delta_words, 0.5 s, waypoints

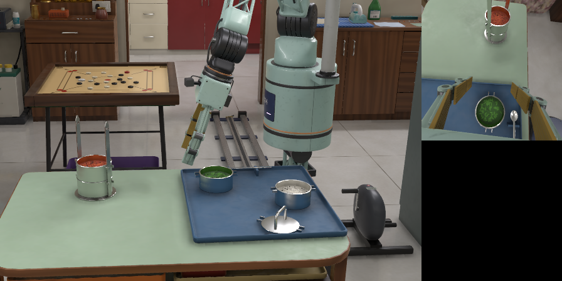R -58 654 1744, -34 94 -3, -6 1 100, 118. Base. Camera 785, 0 34 94, 100 -1 0

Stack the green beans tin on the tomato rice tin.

R right 100 down 29 away 18 ccw 14 B500500500
